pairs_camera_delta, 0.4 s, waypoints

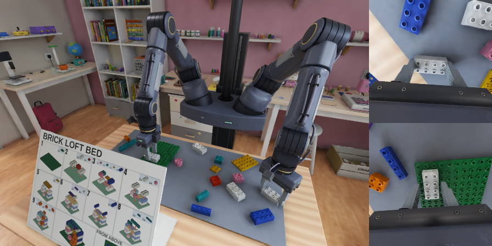R -143 132 780, 0 86 51, 39 -47 79, 42. L 302 243 622, 1 86 51, -54 -43 73, 62. Base. Camera 557, 0 -86 -51

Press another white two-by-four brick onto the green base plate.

R: position x=-15 y=-41 z=+17 rotation rx=+0.0 ry=-18.7 rz=-11.2 grip=+2 | L: position x=+0 y=+0 z=+0 grip=-10 | base forward=+0 left=+0 turn_left=+0.0
